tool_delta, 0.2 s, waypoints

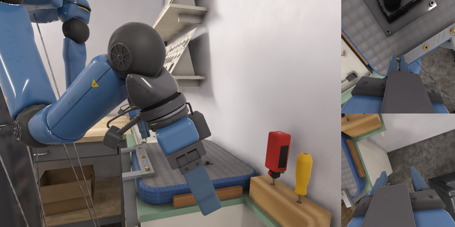R 50 168 277, 42 91 6, 13 0 -99, 64. L -108 244 824, 28 94 -19, -45 -4 -89, 10. Base. Camera 368, 0 17 98, 100 -1 0

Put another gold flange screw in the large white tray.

R500500501500500499500 L455415490493516520490 B500500500
